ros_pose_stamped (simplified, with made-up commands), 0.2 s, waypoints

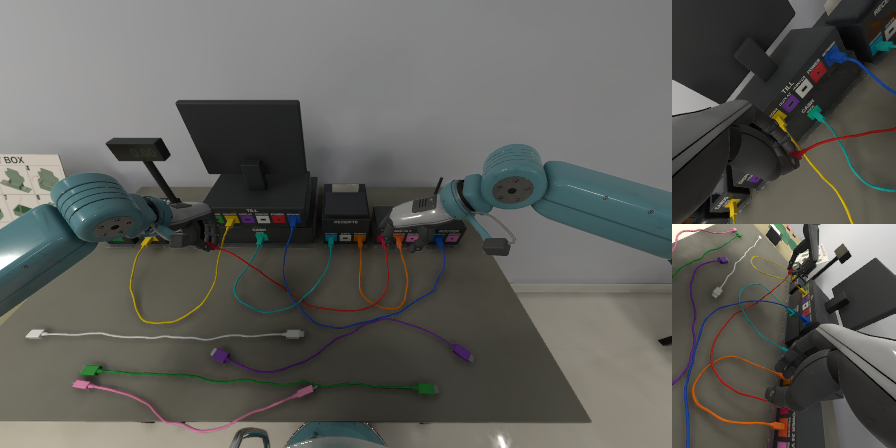R 443 -138 153, 9 -3 -100, 34 94 0, 24, tips 16 28 124, 21 66 126, 4 66 125. L 468 284 131, 0 3 -100, -99 12 0, 6, tips 16 -37 124, 22 -57 125, 4 -58 125. Base. Head 0 46. Camera 148 0 518, 70 0 -72, 0 -100 0
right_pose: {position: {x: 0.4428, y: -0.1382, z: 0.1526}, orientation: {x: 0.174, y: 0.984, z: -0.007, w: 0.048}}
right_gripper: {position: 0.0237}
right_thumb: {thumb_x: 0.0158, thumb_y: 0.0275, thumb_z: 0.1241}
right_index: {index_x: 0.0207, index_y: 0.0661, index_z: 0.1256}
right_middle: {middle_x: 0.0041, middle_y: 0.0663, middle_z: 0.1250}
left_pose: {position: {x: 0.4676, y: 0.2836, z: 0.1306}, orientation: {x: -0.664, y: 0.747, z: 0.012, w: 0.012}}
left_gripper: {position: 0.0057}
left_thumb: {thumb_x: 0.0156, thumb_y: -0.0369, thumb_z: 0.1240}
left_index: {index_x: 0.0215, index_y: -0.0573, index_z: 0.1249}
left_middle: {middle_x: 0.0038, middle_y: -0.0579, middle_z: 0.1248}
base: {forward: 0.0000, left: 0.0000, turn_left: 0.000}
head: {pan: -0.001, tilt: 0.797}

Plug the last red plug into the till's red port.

right_pose: {position: {x: 0.4428, y: -0.1382, z: 0.1527}, orientation: {x: 0.174, y: 0.984, z: -0.007, w: 0.048}}
right_gripper: {position: 0.0243}
right_thumb: {thumb_x: 0.0164, thumb_y: 0.0277, thumb_z: 0.1241}
right_index: {index_x: 0.0211, index_y: 0.0666, index_z: 0.1256}
right_middle: {middle_x: 0.0045, middle_y: 0.0669, middle_z: 0.1253}
left_pose: {position: {x: 0.4645, y: 0.2976, z: 0.1296}, orientation: {x: -0.721, y: 0.693, z: 0.013, w: 0.011}}
left_gripper: {position: 0.0000}
left_thumb: {thumb_x: 0.0167, thumb_y: -0.0521, thumb_z: 0.1187}
left_index: {index_x: 0.0203, index_y: -0.0474, index_z: 0.1204}
left_middle: {middle_x: 0.0043, middle_y: -0.0513, middle_z: 0.1218}
head: {pan: 0.001, tilt: 0.797}
